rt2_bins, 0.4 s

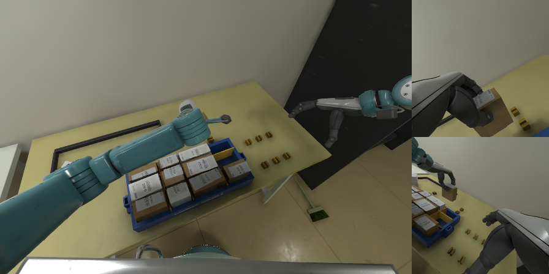R 469 -311 217, -19 32 -93, 86 51 0, 96, tips 16 -21 118, 21 115 119, 4 116 120. L 537 45 180, 35 -13 -93, -85 -45 -26, 35, tips 15 -20 124, 21 -70 125, 4 -70 126. Base. Head 1 52. Camera 126 1 611, 62 1 -79, 2 -100 0

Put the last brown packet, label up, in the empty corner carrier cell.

0 128 128 128 128 128 128 0 128 128 128 128 128 128 128 128 128 109 67 132 129 128 116 200 128 128 128 128 128 128 128 128 128 128 128 128 128 128
